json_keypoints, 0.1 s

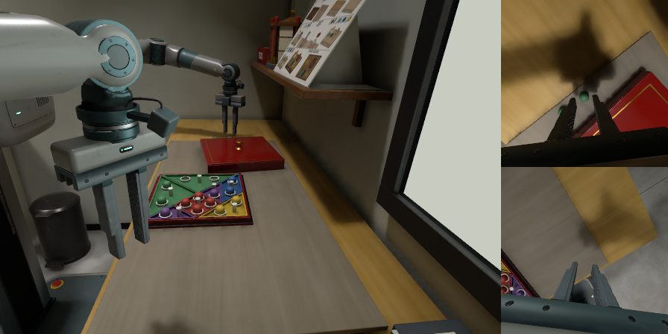R 470 -440 969, 0 0 -100, -64 -76 0, 31. L 668 477 869, 0 0 -100, 86 -50 0, 36. Base. Camera 598 -801 1247, 12 91 -40, 99 -12 4
{"right": {"points": [470.3, -439.5, 1089.3, 486.2, -420.3, 969.2, 453.4, -459.1, 969.4]}, "left": {"points": [667.4, 476.3, 988.7, 691.8, 462.8, 868.7, 643.7, 490.9, 868.7]}, "base": [0.0, 0.0, 0.000]}

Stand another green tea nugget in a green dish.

{"right": {"points": [470.3, -439.7, 1089.3, 486.2, -420.3, 969.2, 453.4, -459.1, 969.3]}, "left": {"points": [666.3, 476.8, 971.8, 691.0, 462.6, 851.9, 642.6, 490.2, 851.7]}}
